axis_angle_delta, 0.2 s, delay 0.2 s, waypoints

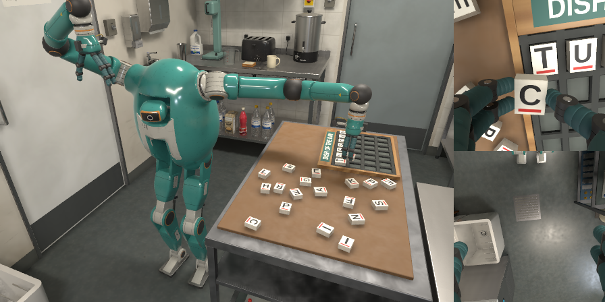R 370 -40 387, 0 0 -100, 0 100 0, 126, tips 0 -75 146, 12 74 147, -12 74 147. L 3 804 85, 2 -1 -100, -99 10 -2, 28, tips 0 24 145, 12 -21 147, -12 -21 147. Base. Camera 1171 858 679, -79 -39 -47, -43 90 -2

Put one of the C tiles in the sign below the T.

right position: 0.0 0.0 0.0; rotation: -0.98 -0.17 -0.01 0.2
left position: -2.5 2.2 -1.3; rotation: 0.03 0.02 1.00 10.8; gripper: 1.2; thumb: 0.0 -0.7 -0.2; index: 0.0 0.6 -0.2; middle: 0.0 0.6 -0.2
base: 0.0 0.0 0.0
